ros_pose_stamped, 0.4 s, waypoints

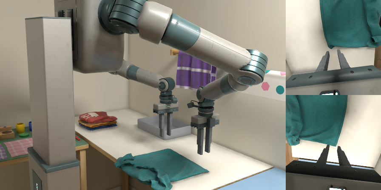R 515 -148 102, 0 1 -100, 100 0 0, 34. L 515 132 102, 0 0 -100, -100 1 0, 34. Base. Camera -462 -1117 631, 54 81 -20, 83 -55 1
right_pose: {position: {x: 0.5153, y: -0.1485, z: 0.1024}, orientation: {x: -0.706, y: -0.708, z: -0.003, w: 0.000}}
right_gripper: {position: 0.0339}
left_pose: {position: {x: 0.5151, y: 0.1317, z: 0.1025}, orientation: {x: 0.704, y: -0.710, z: 0.001, w: 0.001}}
left_gripper: {position: 0.0342}
base: {forward: 0.0000, left: 0.0000, turn_left: 0.000}

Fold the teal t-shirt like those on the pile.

right_pose: {position: {x: 0.5095, y: -0.1553, z: 0.0437}, orientation: {x: -0.680, y: -0.733, z: -0.001, w: 0.001}}
left_pose: {position: {x: 0.5281, y: 0.1260, z: 0.0452}, orientation: {x: 0.704, y: -0.710, z: 0.002, w: 0.000}}
left_gripper: {position: 0.0312}
